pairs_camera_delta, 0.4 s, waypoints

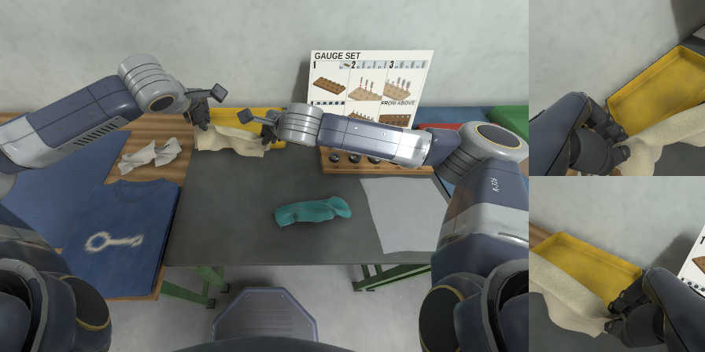R 2 -108 600, -27 43 86, 3 -89 45, 0, tips 16 39 125, 24 51 126, 4 49 126, -12 47 122, -28 49 109. L -165 -145 563, 1 49 87, -1 87 -48, 0, tips 16 -36 125, 22 -50 126, 3 -51 125, -13 -47 122, -28 -49 109. Base. Head 0 54. Camera 582, 0 -58 -81

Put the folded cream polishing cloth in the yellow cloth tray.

R: position x=+9 y=-10 z=+2 rotation rx=-1.1 ry=+3.9 rz=-11.5 thumb thumb_x=+1 thumb_y=+22 thumb_z=-9 index index_x=-4 index_y=-14 index_z=-5 middle middle_x=+0 middle_y=-6 middle_z=-3 ring ring_x=+0 ring_y=+0 ring_z=+0 little little_x=+0 little_y=+1 little_z=+0 | L: position x=-3 y=+14 z=+28 rotation rx=-0.1 ry=+4.6 rz=+4.8 thumb thumb_x=+1 thumb_y=-20 thumb_z=-7 index index_x=-2 index_y=+12 index_z=-5 middle middle_x=+1 middle_y=+5 middle_z=-2 ring ring_x=+0 ring_y=+0 ring_z=+0 little little_x=+0 little_y=+0 little_z=+0
